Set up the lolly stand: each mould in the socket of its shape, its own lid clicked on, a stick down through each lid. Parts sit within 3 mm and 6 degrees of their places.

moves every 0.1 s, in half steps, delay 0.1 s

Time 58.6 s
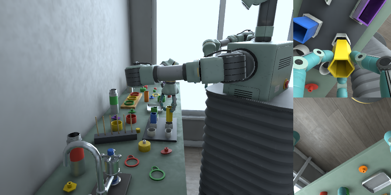C518 R596585577500600500403500475142t500418647i571541647m429541647e664515591 L530606518499600500561501580031t500522646i521488646m479488646e489546461

hold
hold
L497498497
hold
hold
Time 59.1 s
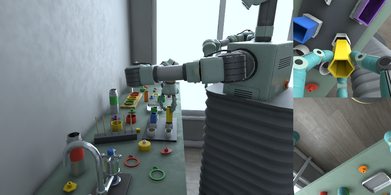C518 R596585577500600500403500475142t500418647i571541647m429541647e664515591 L530606518499600500561500580031t500522646i521488646m479488646e488546461

L499498496
hold
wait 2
L501508498
L501518498
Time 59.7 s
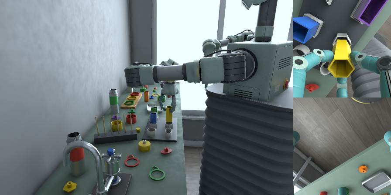C518 R596585577500600500403500475142t500418647i571541647m429541647e664515591 L529606518499600500561500580031t500522646i521488646m479488646e488546461

L501526498
L501530498
L501534498
L501538498
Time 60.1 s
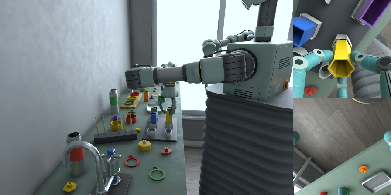C518 R596585577500600500403500475142t500418647i571541647m429541647e664515591 L529611518499600500561500579031t500522646i521488646m479488646e489549461

L501534498
L501526496
L501514498
hold
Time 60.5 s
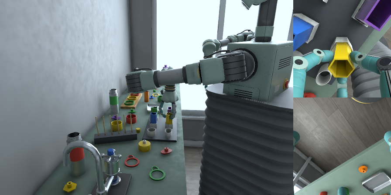C518 R596585577500600500403500475142t500418647i571541647m429541647e664515591 L530617518499600500561500580031t500522646i521488646m480488646e489552460

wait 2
Rt500508500i493496500m507496500 L501502498t500497499i495503498m504503498
Rt500512500i490494500m510494500 Lt500501500i499500500m500501500
Rt500511500i490494500m510494500 Lt500502500i501499500m499499500
Rt500509499i491495499m509495499 L501498496t500503500i503499500m498499500
